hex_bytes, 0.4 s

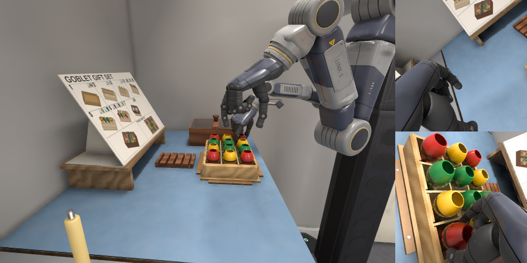R 183 287 784, -9 99 12, -77 1 -64, 27, tips 15 17 124, 15 73 125, 6 45 64, -10 43 57, -22 41 52. L 102 114 428, 0 100 0, 100 0 -9, 39, tips 15 -10 125, 15 -83 125, 7 -44 74, -10 -40 66, -21 -39 60. Base. Camera 364, 0 30 95, 100 1 0

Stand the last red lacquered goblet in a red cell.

8057FB827800800800BAE7FA79F8117F58528138007F980D8027F98137FB80080F800800800800800800990800800800800800800800800800800800800800800800800800800
